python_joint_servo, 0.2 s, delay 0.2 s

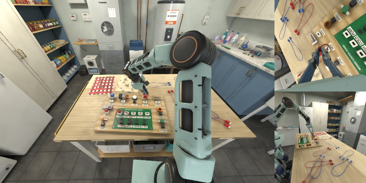R joints 4 37 40 98 -58 67 -9, 554 103 161, 24 -41 -88, -90 26 -36, 11. Torso joints 416. Base. Camera 3 140 678, 73 5 -68, 6 -100 0
arm.servo_j([0.073, 0.646, 0.706, 1.716, -1.005, 1.171, -0.154])
arm.gripper.move(0.011)
torso.move(0.416)
base.move(0.000, 0.000, 0.000)

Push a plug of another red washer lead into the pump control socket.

arm.servo_j([0.064, 0.627, 0.784, 1.850, -0.909, 1.379, -0.375])
arm.gripper.move(0.000)
